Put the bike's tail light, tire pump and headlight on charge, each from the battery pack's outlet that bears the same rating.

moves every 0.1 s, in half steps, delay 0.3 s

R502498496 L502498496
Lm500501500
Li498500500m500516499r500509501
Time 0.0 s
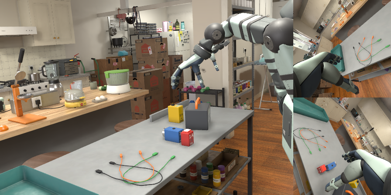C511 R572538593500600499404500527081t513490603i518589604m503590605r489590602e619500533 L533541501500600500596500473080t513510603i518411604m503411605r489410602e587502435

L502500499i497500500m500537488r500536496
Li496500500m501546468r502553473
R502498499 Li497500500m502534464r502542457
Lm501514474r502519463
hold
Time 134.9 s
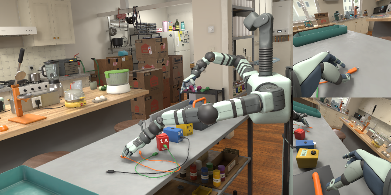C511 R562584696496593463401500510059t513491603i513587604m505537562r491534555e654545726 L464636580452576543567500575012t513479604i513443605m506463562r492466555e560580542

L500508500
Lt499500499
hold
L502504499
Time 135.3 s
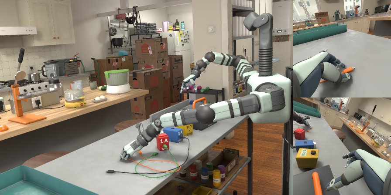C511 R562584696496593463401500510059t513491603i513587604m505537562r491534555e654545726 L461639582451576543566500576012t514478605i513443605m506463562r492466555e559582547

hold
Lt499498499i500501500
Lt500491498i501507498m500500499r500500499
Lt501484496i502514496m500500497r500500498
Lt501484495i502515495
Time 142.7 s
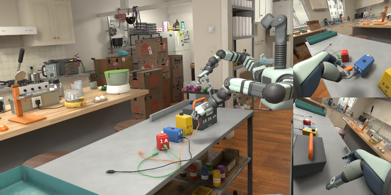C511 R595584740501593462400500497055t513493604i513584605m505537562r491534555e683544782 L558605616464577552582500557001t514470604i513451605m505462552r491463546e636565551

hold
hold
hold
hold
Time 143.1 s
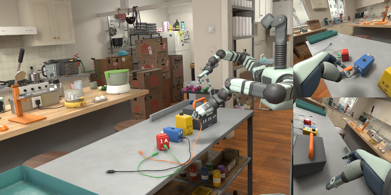C511 R594584739502593463400500496055t513493604i513584605m505537562r491534555e683545782 L557606615464577553582500557001t514470604i513451605m505462552r491463546e636565551

hold
hold
hold
R500498493 L506506505
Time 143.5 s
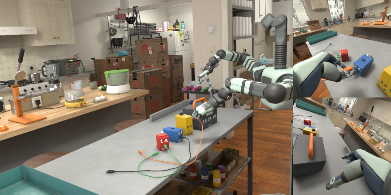C511 R595584740501593463400500497055t513493604i513584605m505537562r491534555e683545782 L558605615463577552582500557001t514470604i513451605m505462552r491463546e636565551

R493498483503500500500e484490495 L509516513
R481500464506502501500e468480486 L513530525501500502500
R471500447507504500500e455468478 L516546535504502502500
R460498431508506501500e440452465 L519558543
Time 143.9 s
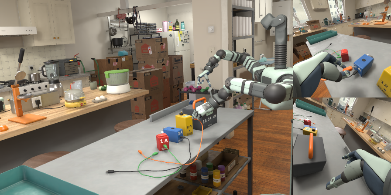C511 R594583738501593463400500497055t513493604i513584605m505537562r491534555e681544781 L559607617463577552582500557001t514470604i513451605m505462552r491463546e635566552

R453496418511506502500e430440447 L522564548504502502500
R451498412511504502500e425438434 L521564549
R451498412510506500500 L517560547
R451498412510506500500 L509548540501500502500
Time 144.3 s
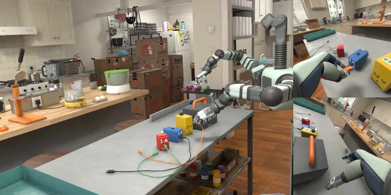C511 R585584724500595470400500501055t513493604i513584605m505537562r491534555e669534773 L562619626463575555583500556001t514470604i513451605m505462552r491463546e631571555

R451500412511506502500 L503536532
R451498412511506502500 L500522520501502502500
R451498412510506500500 L497512512
R451498412510506500500
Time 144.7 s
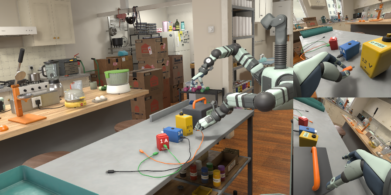C511 R574584706499598478400501505055t513493604i513584605m505537562r491534555e653522755 L564630635463574555583500556001t514470604i513451605m505462552r491463546e627577561

R452498414510506500500
R452502416510506500500
R454508420510506500500
R459524426510506500500
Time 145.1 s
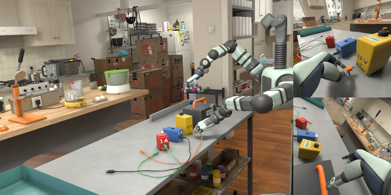C511 R564583689499599485400501509055t513493604i513584605m505537562r491534555e641519731 L563632637463574556583500555001t514470604i513451605m505462552r491463546e626578562

R463540435512506499500
R468556446510504500500
R474566457508504501500
R478562469506504501500
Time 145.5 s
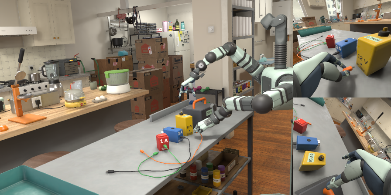C511 R553587672500600493401501514055t513493604i513584605m505537562r491534555e632525707 L563632636463574556583500555001t514470604i513451605m505462552r491463546e626578562

R482552478
R487534489503502500500
R494518495
R499506498
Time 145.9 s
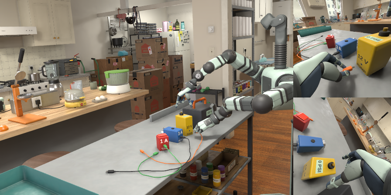C511 R547601663500600499401500517055t513493604i513584605m505537562r491534555e627536694 L563632636463574556583500555001t514470604i513451605m505462552r491463546e626578562

hold
hold
hold
hold
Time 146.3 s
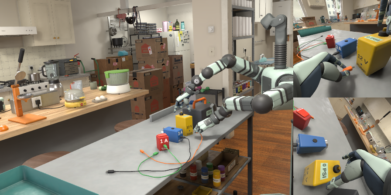C511 R545605661500600501402500517055t513493604i513584605m505537562r491534555e627539692 L563632636463574556583500555001t514470604i513451605m505462552r491463546e626578562

R504500505 L502498503
R503500508
hold
L502498503
L502498503
hold
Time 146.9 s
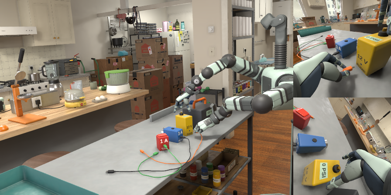C511 R545605662500600500402500517055t513493604i513584605m505537562r491534555e627539692 L563632637463574556583500555001t514470604i513451605m505462552r491463546e626578562

hold
R504498502 L499498506499498498500
L495500511496496498500
L493502515496496498500
L492502516495496496500
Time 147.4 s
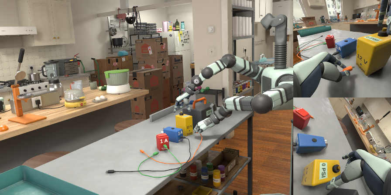C511 R545605662500600500402500517055t513493604i513584605m505537562r491534555e627539692 L563632637463574556583500555001t514470604i513451605m505462552r491463546e625578563

L493502515495496496500
L497500512
hold
L501498502498498501500
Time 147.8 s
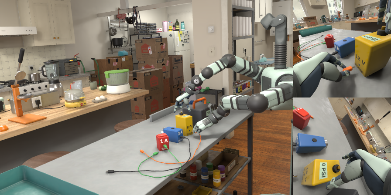C511 R545605662500600500402500517055t513493604i513584605m505537562r491534555e627539692 L561633639463577553582500558001t514470604i513451605m505462552r491463546e621578569

hold
hold
hold
R506500498494488499500e492502523
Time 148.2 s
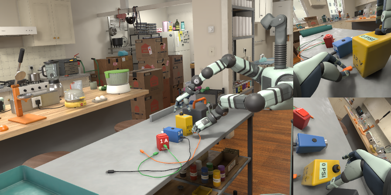C511 R545605662500600501402500517055t513493604i513584605m505537562r491534555e627539692 L561633640462577551581500559001t514470604i513451605m505462552r491463546e621578570

R510502493492472499500
R513504488486458498500
R516504481482448496500
R519504479481442494500
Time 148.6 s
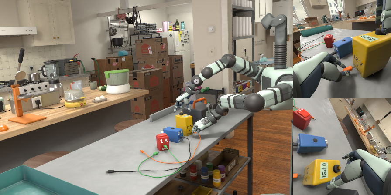C511 R545605661501600498401501511055t513493604i513584605m505537562r491534555e626538697 L561633640462577551581500559001t514470604i513451605m505462552r491463546e621578570

R518508477481442494500 L503498500
R515520479482448496500
R513534483482454496500 Lt500495499i501508498
R510544490485462496500
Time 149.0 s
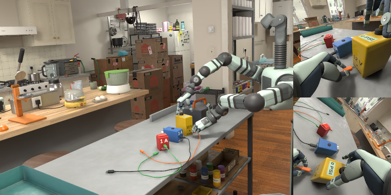C511 R549606656507599488404503471055t513493604i513584605m505537562r491534555e624538711 L561633640462577551581500559001t514470604i513451605m505462552r491463546e621578570

R506546495490472497500
R504540499494486499500 Lt501492498i501508497
R507536500
R508542501
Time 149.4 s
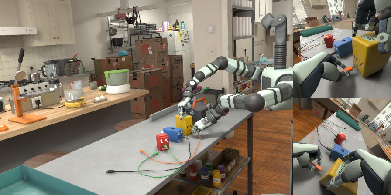C511 R551615653515597480420500440055t513493604i513584605m505537562r491534555e620547715 L561633640462577551581500559002t514472605i513452605m505462552r491463546e621578570

R507546500
R507546500
Rr500500501
R511546502
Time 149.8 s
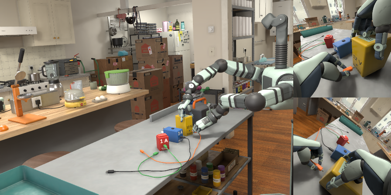C511 R550615652511597477421495439055t513493604i513584605m505536562r491534555e620549716 L561632641462577551581501559002t514471605i513452605m505462552r491463546e621578570

Rm499500501
Rm499500502
Rt500502500i500499500
Rt500505500i500496500m500500501 L494502499
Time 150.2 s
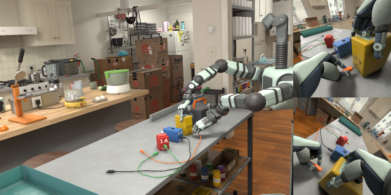C511 R550615652510597477421494439055t513493604i513584605m505536561r491533555e620549716 L561633641462577551581501559002t514471605i513452605m505462552r491463546e621578570

Rt500505500i500497500 L492502499502502499500
Rt500505500i500500499 L490502500
Rt500505500i500507498 L492502499
Rt500505500 L494502499
Rt500501500
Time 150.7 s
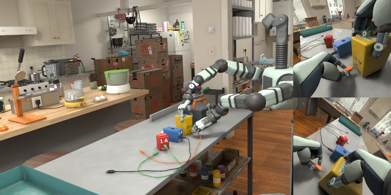C511 R550615652510597478421494439047t513498605i513578607m505536561r491533555e620549716 L560633640463577552581500558002t514471605i513452605m505462552r491463546e621578570

Rt500516501i500488502m501500500r500501499 L497500500
Rt501533497i501470501m501500498r500500498
Rt503544491i503458495m500500497r500500497
Rt503544490
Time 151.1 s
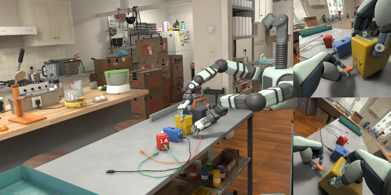C511 R550615652510597478421494439044t513501605i513579607m505536561r491534555e620549716 L560633640463577552581500558002t514471605i513452605m505462552r491463546e621578570

Ri502466493m500500497r500500498
Rr500500498
Ri502468493r500500498
Rm500500497r500500498
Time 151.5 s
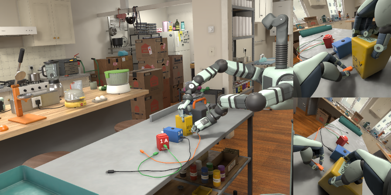C511 R550615652510597478421494439039t513501605i513568608m505537559r491534552e620549716 L560633640463577552581500558002t514471605i513452605m505462552r491463546e621578570

R511546502505500486500
Rr500501498
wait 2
Rm500500497r500501498
L496504498
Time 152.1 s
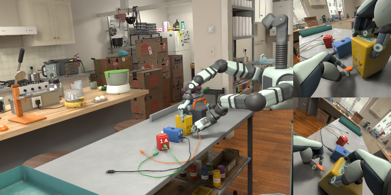C511 R550615652510597478421494439039t513501605i513568608m505538558r491535549e619549716 L560633640463577552581500558002t514471605i513452605m505462552r491463546e621578570

L493504497
hold
L497502500
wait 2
L498502501
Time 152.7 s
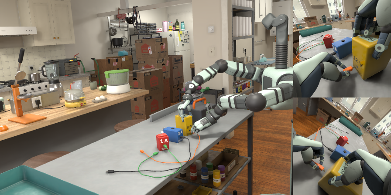C511 R550615652510597478421494439040t513501605i513568608m505539557r491536547e619549716 L559633640463577552581500558002t514471605i513452605m505462552r491463546e621578570

L498502504
L498502504501502502500
L498502504
hold
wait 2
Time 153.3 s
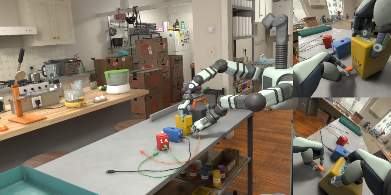C511 R550615652510597478421494439040t513501605i513568608m505539557r491536547e619549716 L559633641463576553582500557002t514471605i513452605m505462552r491463546e621578570

L497502502e500506503
L496502505499498498500e496510508
L496502505e494504509
L495502506t502491498i501507498
R514546502 L495500506
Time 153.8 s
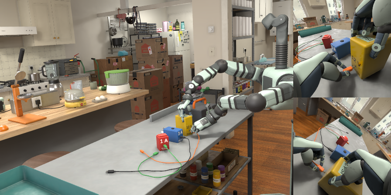C511 R550615652510597478421494439040t513501605i513568608m505539557r491536547e620549716 L559633642463577552581500558002t514471605i513452605m505462552r491463546e621579571

L495500506
Lt502490497i502510497
Lt502489496i502512495
Lt502487495i502514494
